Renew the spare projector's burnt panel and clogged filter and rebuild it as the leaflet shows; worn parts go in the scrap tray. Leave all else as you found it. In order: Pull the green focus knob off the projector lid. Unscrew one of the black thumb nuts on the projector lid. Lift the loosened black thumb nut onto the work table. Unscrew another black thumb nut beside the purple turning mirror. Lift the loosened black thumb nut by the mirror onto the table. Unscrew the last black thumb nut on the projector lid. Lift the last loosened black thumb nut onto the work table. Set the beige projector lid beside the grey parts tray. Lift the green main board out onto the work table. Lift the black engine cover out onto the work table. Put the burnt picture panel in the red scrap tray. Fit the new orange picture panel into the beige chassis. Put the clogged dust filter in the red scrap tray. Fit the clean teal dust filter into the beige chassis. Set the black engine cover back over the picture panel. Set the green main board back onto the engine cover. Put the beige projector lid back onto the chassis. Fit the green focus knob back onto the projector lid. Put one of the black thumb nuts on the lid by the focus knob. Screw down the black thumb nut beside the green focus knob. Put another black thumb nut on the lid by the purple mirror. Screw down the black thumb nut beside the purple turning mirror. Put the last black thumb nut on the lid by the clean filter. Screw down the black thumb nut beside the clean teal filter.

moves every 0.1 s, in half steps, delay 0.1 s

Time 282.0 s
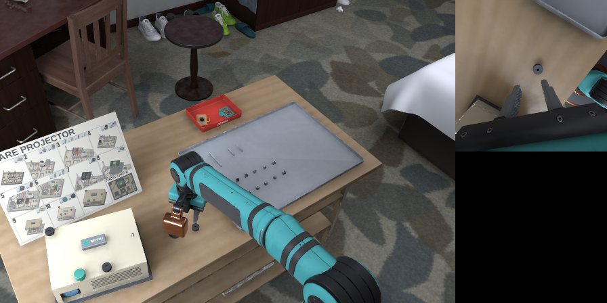C547 R487792448499600499596501472040

R520554504
R508528500
hold
hold
hold
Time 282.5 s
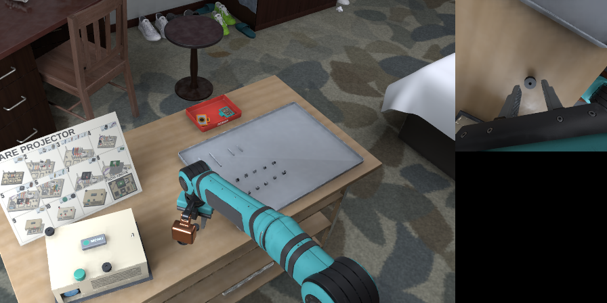C547 R491800449500600500596500472040

hold
hold
hold
R499498498
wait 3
R499520498
R498538499
R498540499
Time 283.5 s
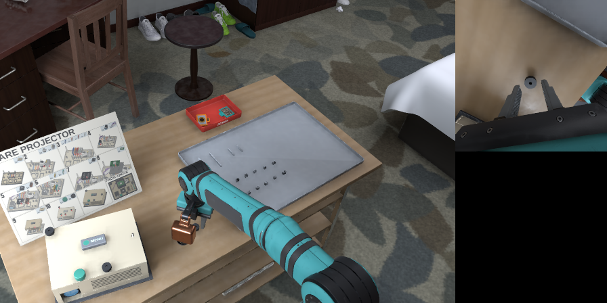C547 R491801449500600500596500472040

R500522500
hold
hold
hold
R499498498500500500472
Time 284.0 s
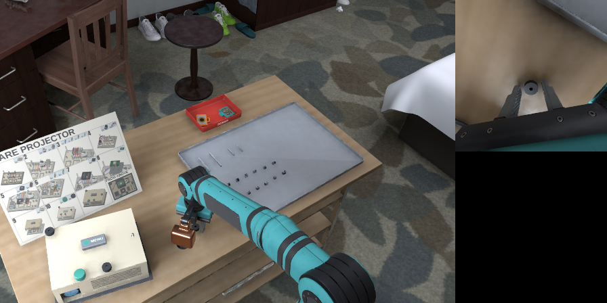C547 R490806449500600500596500472040

hold
hold
R502498499
hold
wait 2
R501476498
